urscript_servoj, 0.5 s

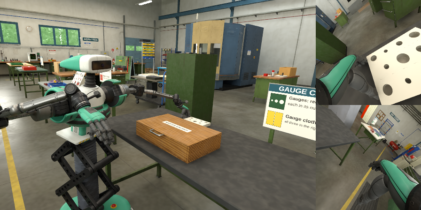R joints 110 93 -77 135 -108 76 -131, 441 -314 245, 17 -2 -98, 98 -9 17, 96, tips 15 -12 123, 21 106 124, 4 106 125, -13 107 121, -28 104 102. L joints 128 96 -131 68 63 -51 60, 387 775 20, 8 -4 -100, -30 -95 1, 96, tips 16 12 123, 22 -106 124, 4 -106 125, -12 -107 122, -28 -104 102. Torso joints 226. Base. Camera 978 -843 573, -46 85 -25, 88 48 3
servoj([1.9119, 1.6262, -1.3410, 2.3569, -1.8812, 1.3193, -2.2948]) # right
rq_move(0) # right
set_thumb([0.015, -0.012, 0.123]) # right
set_index([0.021, 0.106, 0.124]) # right
set_middle([0.004, 0.106, 0.125]) # right
set_ring([-0.013, 0.107, 0.121]) # right
set_little([-0.028, 0.104, 0.102]) # right
servoj([2.2328, 1.6764, -2.2931, 1.1872, 1.0994, -0.8951, 1.0484]) # left
rq_move(0) # left
set_thumb([0.016, 0.012, 0.123]) # left
set_index([0.022, -0.106, 0.124]) # left
set_middle([0.004, -0.106, 0.125]) # left
set_ring([-0.012, -0.107, 0.122]) # left
set_little([-0.028, -0.104, 0.102]) # left
set_torso([0.226])
set_base([0.000, 0.000, 0.0000])

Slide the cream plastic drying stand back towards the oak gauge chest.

servoj([1.9110, 1.6254, -1.3420, 2.3542, -1.8814, 1.3179, -2.2962]) # right
set_thumb([0.015, -0.013, 0.123]) # right
set_index([0.021, 0.106, 0.125]) # right
set_middle([0.004, 0.105, 0.125]) # right
set_ring([-0.012, 0.107, 0.121]) # right
servoj([2.1573, 1.5091, -2.3344, 1.1459, 1.1752, -0.8732, 1.2268]) # left
rq_move(1) # left
set_thumb([0.022, 0.012, 0.123]) # left
set_index([0.024, -0.106, 0.124]) # left
set_middle([0.004, -0.107, 0.125]) # left
set_ring([-0.012, -0.106, 0.122]) # left
set_base([0.000, 0.000, -0.0002])
